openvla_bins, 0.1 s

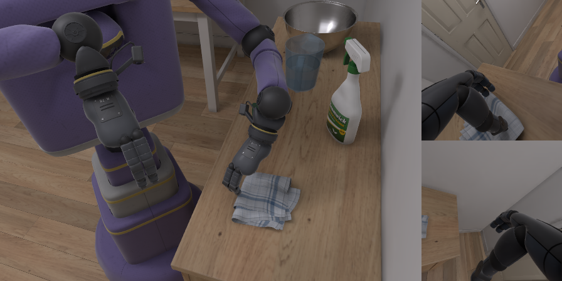R -121 27 558, 9 71 70, 44 60 -67, 83, tips 17 -11 104, 26 92 107, 7 92 107. L 80 92 814, 11 69 72, 65 -60 47, 57, tips 17 -4 106, 26 -77 107, 7 -77 107. Camera 1492, -9 -71 -70

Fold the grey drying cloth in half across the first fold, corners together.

128 128 128 128 128 128 255 128 128 128 128 128 128 128 128 128 130 126 123 128 119 118 153 128 126 128 128 130 128 128 130 128
